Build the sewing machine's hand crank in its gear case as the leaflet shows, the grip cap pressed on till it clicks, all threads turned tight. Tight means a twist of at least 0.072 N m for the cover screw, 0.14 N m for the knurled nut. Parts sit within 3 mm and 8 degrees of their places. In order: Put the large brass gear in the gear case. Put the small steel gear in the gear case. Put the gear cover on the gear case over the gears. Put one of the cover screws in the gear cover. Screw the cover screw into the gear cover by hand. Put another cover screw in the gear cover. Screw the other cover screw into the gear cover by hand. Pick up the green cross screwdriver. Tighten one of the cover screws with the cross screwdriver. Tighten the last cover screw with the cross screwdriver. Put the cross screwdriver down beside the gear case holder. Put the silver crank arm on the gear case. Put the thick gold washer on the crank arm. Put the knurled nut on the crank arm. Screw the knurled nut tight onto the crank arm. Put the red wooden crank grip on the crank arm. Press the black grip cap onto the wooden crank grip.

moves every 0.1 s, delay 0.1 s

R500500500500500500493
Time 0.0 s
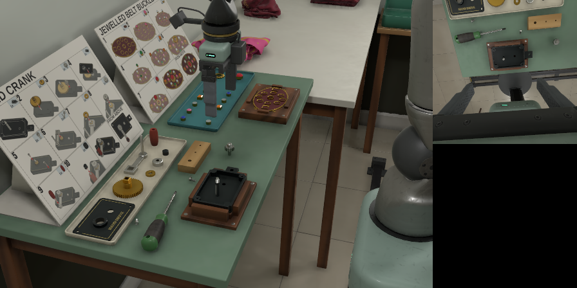C531 R503620485500600500533500594110e592549474

R494506502
R485515504500499500489
R475524507500498500500
R468530509500498500488
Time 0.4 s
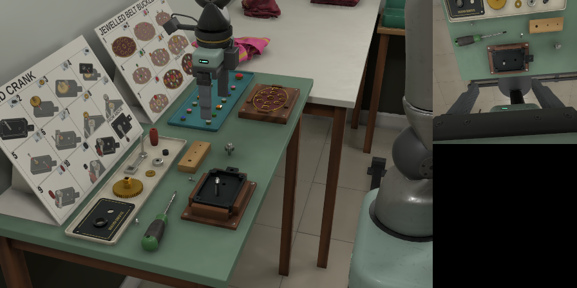C531 R497626486500600500531500595092e585550475

R465533510500497500500
R465534510500497500489
R465533510500497501500
R464534510500497501488
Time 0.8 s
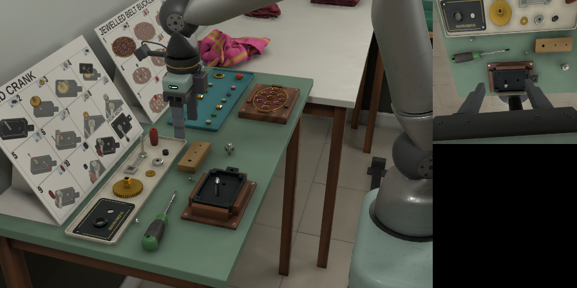C531 R481641491501600500527500596069e566555476

R465534510
R465534510500498501489
R464533510500497501500
R464533510500497500490
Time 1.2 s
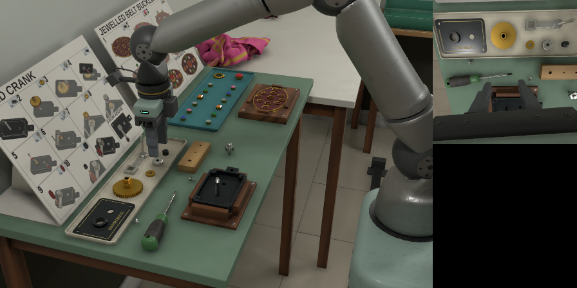C531 R465656495500600500524500597046e548565479

R466533509500497501500
R468531509501498501496
R474524508501498501500
R482516505
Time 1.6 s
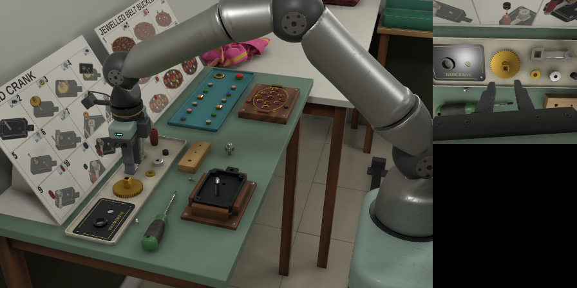C531 R451670499501600500520500598032e534578482

R491508503
hold
hold
R500500499
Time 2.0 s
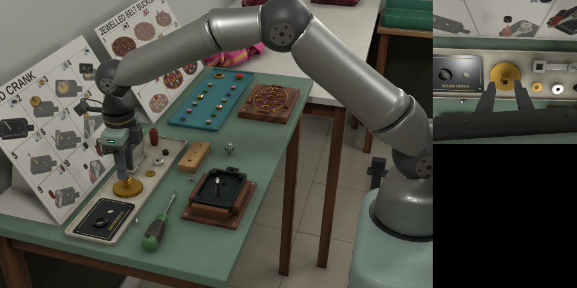C531 R449672500500600500520500598032e532580483

hold
hold
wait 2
R500505500499506500500
R500510501499511500500
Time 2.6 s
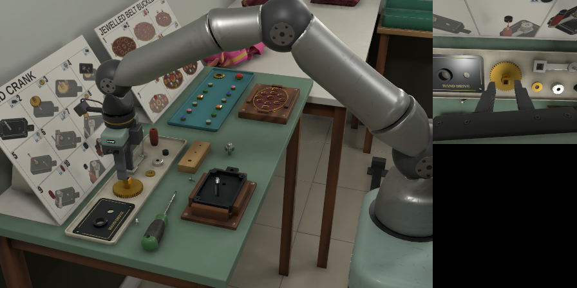C531 R449672500500600500521500598032e531580482

R500512501500508499500
R500511501
R500507501500501500500
hold
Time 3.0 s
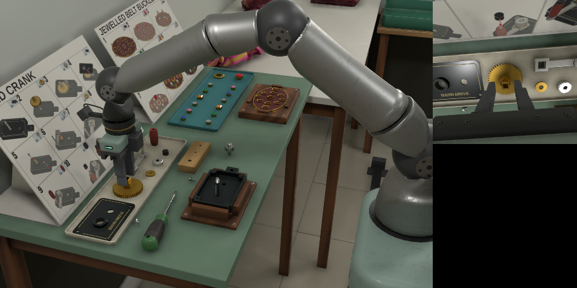C531 R449677500501600500530500595032e530582482

R500500500
R500500500500500500468
hold
hold
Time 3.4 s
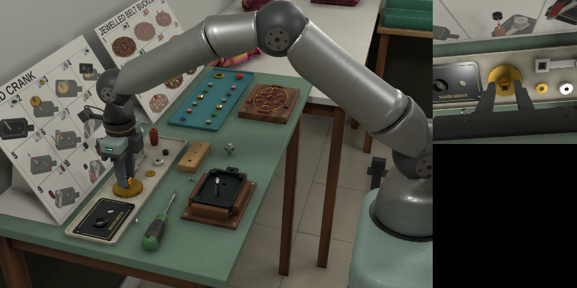C531 R449677500500600500531500595015e530582482

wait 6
R500499500
hold
hold
R504488499
R511476497
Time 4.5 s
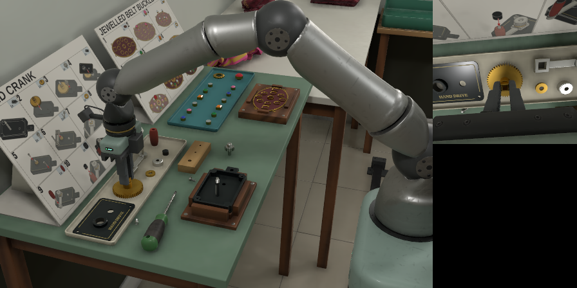C531 R450676500500600500531500595014e531581482

R526473492
R539477488
R546478486
R547479485
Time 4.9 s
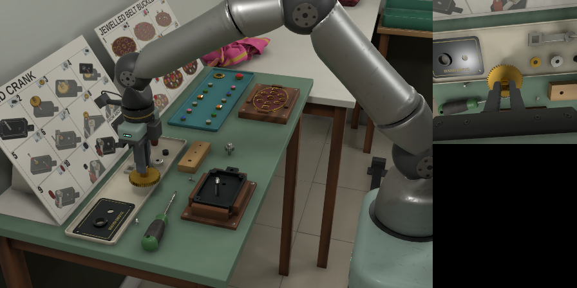C531 R465665495500600500531500595014e545567479

R547480485
R547480486500501499500
R547479486
R546480485
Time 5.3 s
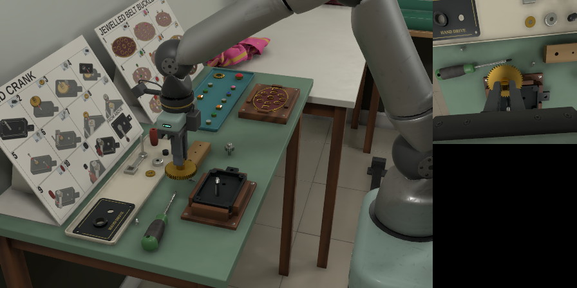C531 R486656489500600500532500595014e565556476

R540487487
R532496490
R518505494
R507510497
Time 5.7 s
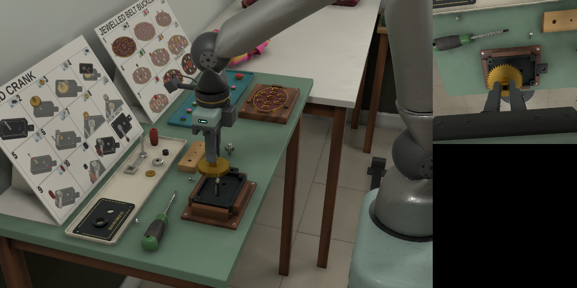C531 R500654485500600500532500595014e578551475

R501508499
R500502500
hold
hold
R500503500
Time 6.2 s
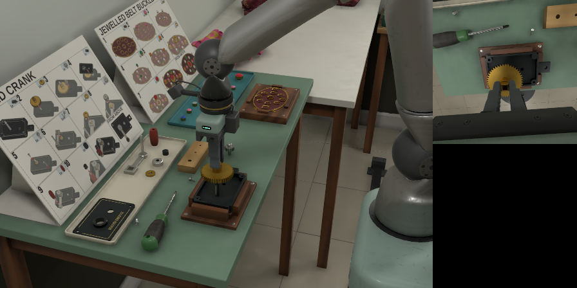C531 R500656484501600500532500595014e577551475

R500507500
R500508500
R500505500
R500502500
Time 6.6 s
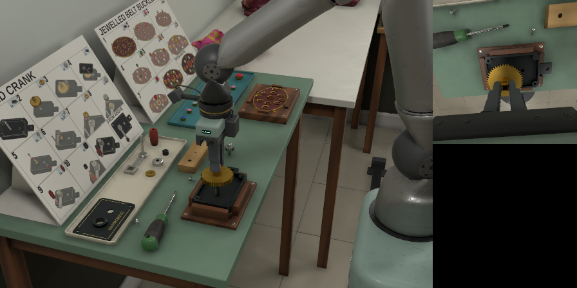C531 R500659484501600500532500595014e576552475

hold
hold
R500507500
R500515500
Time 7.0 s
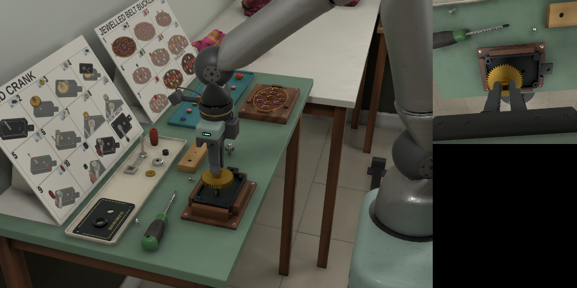C531 R500660484501600500532500595014e575552475

R500518500
R500518500
R500515500
R500510500
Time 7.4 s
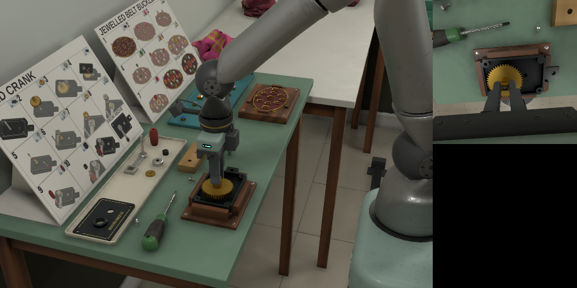C531 R500669484501600500532500595014e570554475

hold
R500500500
hold
hold
R500500500500500500516
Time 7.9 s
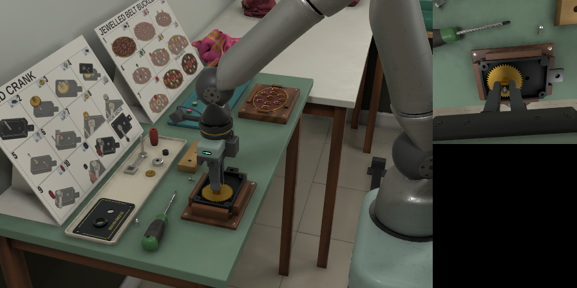C531 R500670484501600500532500595014e569554475

hold
hold
hold
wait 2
R500487501
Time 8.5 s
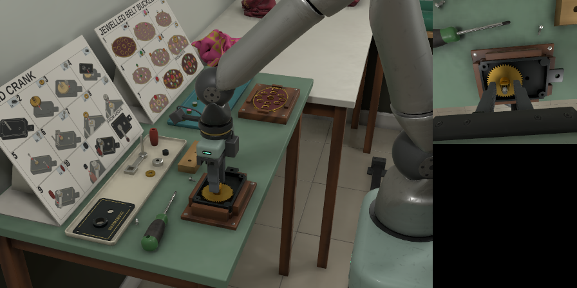C531 R500670484501600500532500595030e569554475

R501475502
R502472507
R501476513500499500500
R503484523500498500500
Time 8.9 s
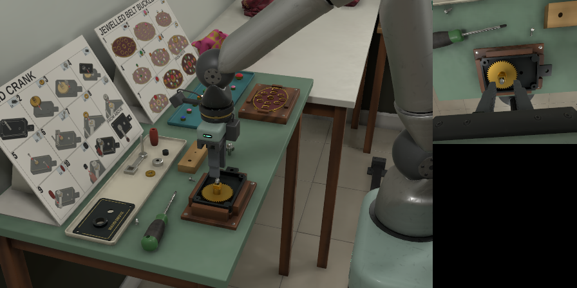C531 R501659488500600500531500595030e576552475

R505494533500497500497
R506504541500497500500
R506511545500497500500
R507514547500496500500
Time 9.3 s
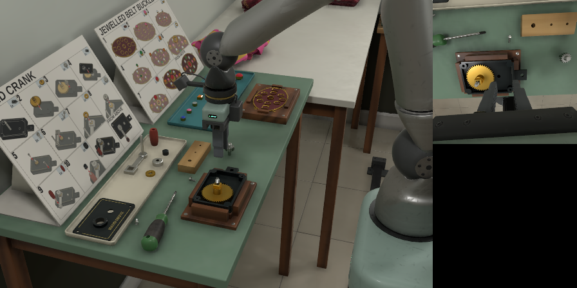C531 R503660505500600499527500596027e575552479

R508514548500496500500
R507513547500496500500
R507513546501496500497
R507513544501497500500
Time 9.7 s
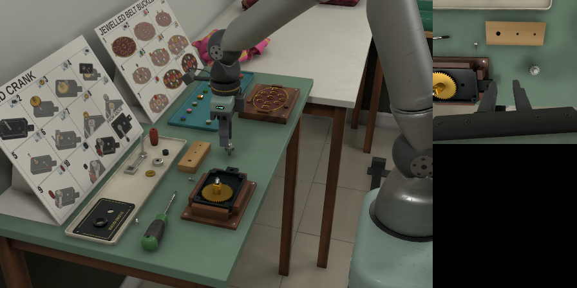C531 R507666526501600499520501598027e569555487

R506512539500497501500
R503513524
R501512510
R500507502501500500500
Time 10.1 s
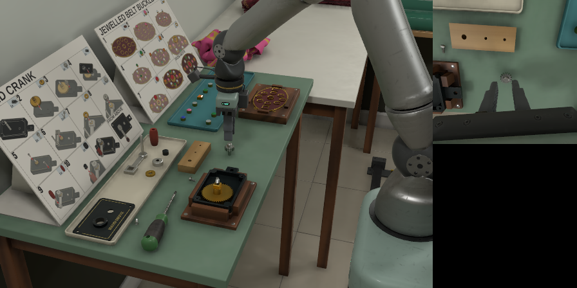C531 R508672538500600499518501598024e564558493

hold
hold
R500500500
R500501500
R500506500
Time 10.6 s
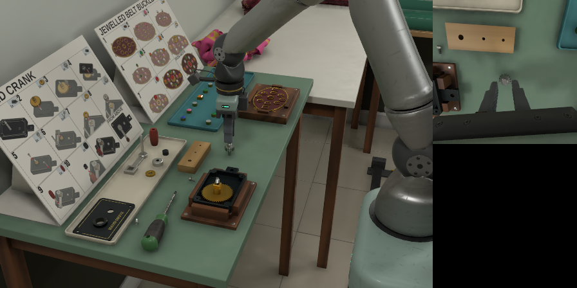C531 R508672538500600500518500598024e564558493

R500511500
R500512500
R500510500
R500506500
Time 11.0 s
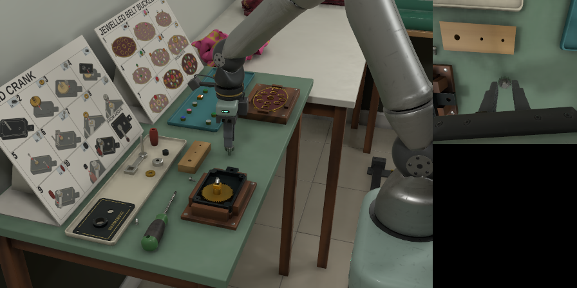C531 R508677538500600500518500598024e562560494

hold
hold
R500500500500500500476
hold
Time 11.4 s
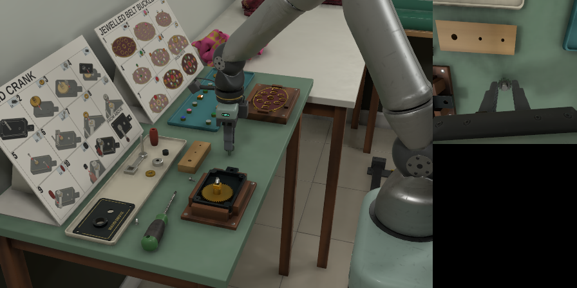C531 R508678538500600500518500598023e561560494

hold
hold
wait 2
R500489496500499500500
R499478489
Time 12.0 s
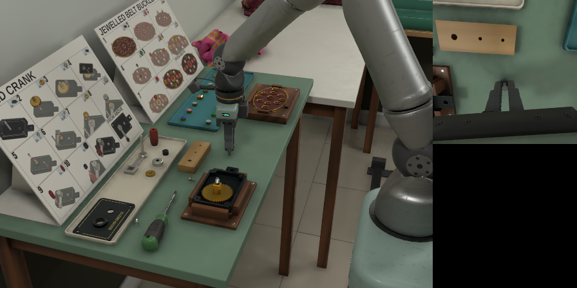C531 R508676537500600500517500599011e563559493

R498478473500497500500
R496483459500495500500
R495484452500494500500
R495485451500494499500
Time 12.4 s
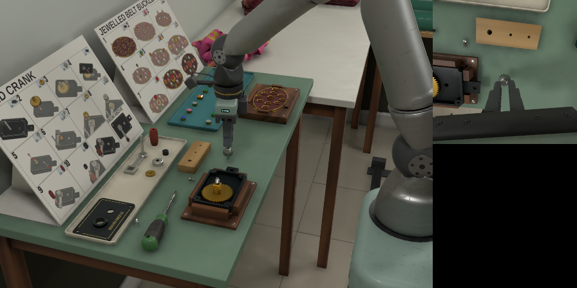C531 R507667521500600500510500599000e570554485

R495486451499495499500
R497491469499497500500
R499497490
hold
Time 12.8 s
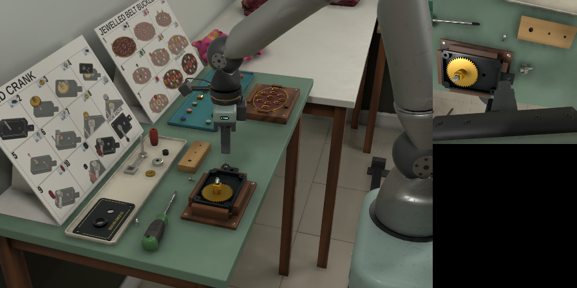C531 R505663507500600500505500600000e575552481

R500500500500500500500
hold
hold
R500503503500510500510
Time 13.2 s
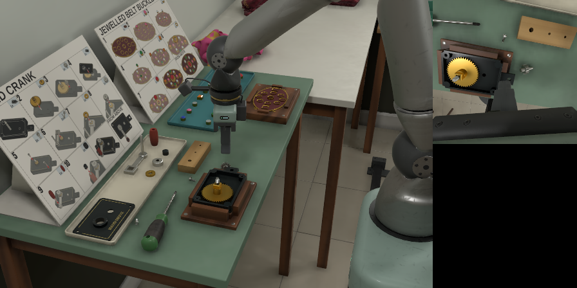C531 R505663507500600500505500600000e575552481

R500506506500522500511
R500509510500533500500
R501510512500541500508
R501512513500545500500
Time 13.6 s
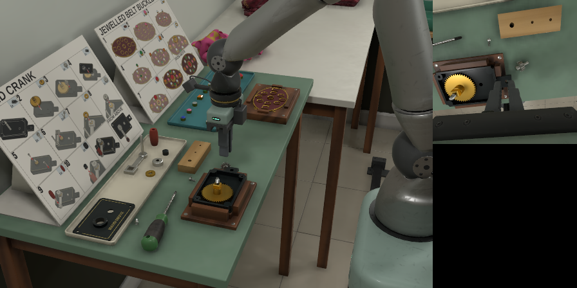C531 R506667511500600500551500586019e572554481

R500512514500546500508
R500512514500546500500
R501512513500545500505
R501510512500540500500
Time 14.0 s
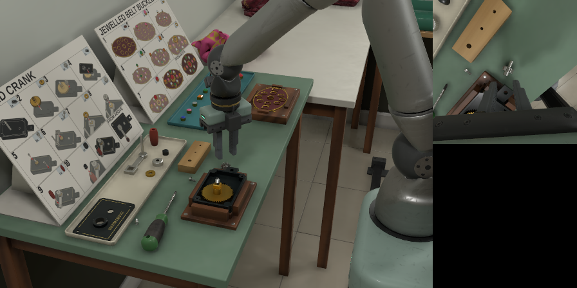C531 R506672517500600500595500531032e566556482

R500508510500534500500
R500506507500525500500
R500504504501515500500
R500502502501507500500
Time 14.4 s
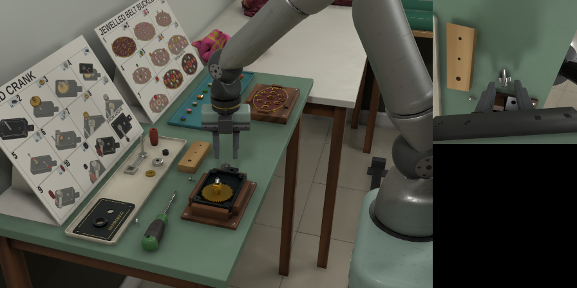C531 R506675521500600500600500492032e562557481

R500501501500502500503
hold
hold
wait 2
R500509499500498500500
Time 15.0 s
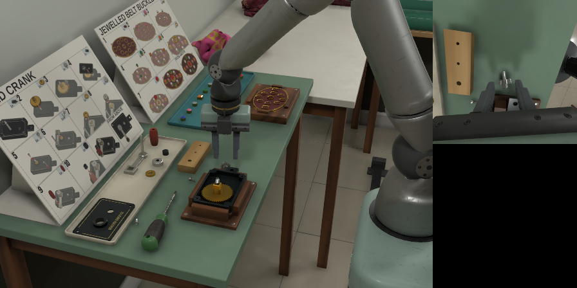C531 R506675521500600500600500490035e562557481

R499518499500497500500
R499519500
R500514500
R501508500
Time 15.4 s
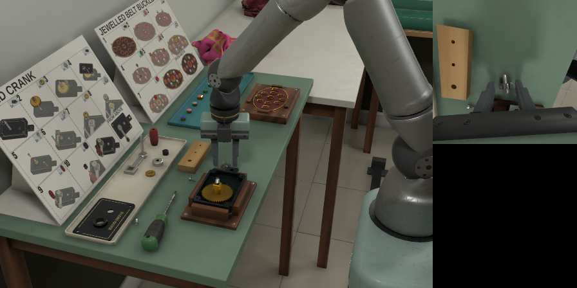C531 R506682521500600500600500493035e557560483

hold
hold
R500500500500500500465
hold
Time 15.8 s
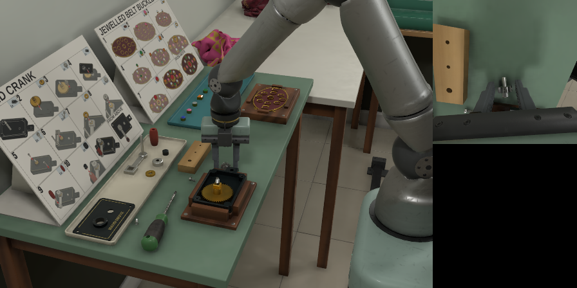C531 R506683521500600500600500493035e557560483

hold
hold
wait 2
R499489503
R497480507
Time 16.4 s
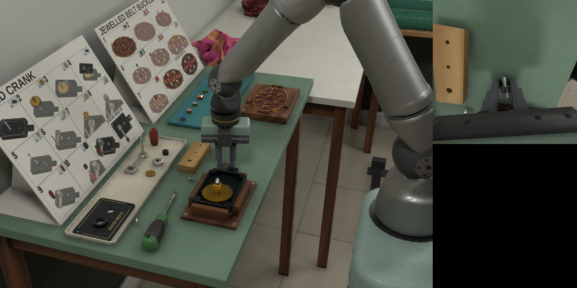C531 R506683521500600500600500493019e558560483

R496488510
R495503511
R497512507
R499514502
